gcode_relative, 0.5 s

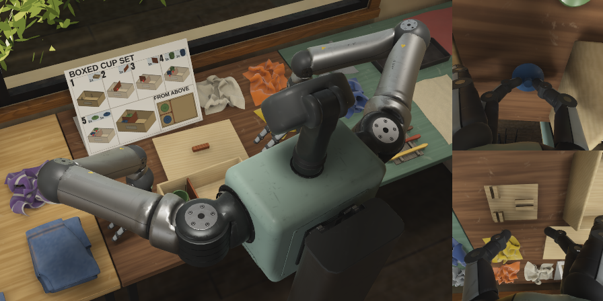R 401 -297 176, 0 1 -100, 12 99 1, 57, tips 0 -38 145, 23 103 129, 0 37 147, -23 102 129. L 446 196 31, 1 0 -100, -12 -99 0, 16, tips 0 17 145, 23 -99 132, 0 -17 147, -23 -102 129. Base. Camera -416 563 1554, 50 -38 -78, -55 -84 5

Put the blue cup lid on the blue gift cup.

T1 G91 G1 X0.0 Y0.0 Z0.0 A0.0 B0.0 C0.0 S56.5
T2 G91 G1 X0.0 Y0.0 Z0.0 A0.0 B0.0 C0.0 S0.4
T2 M100 (thumb) 0.0 -0.6 -0.5
T2 M100 (middle) 0.0 5.0 -0.8
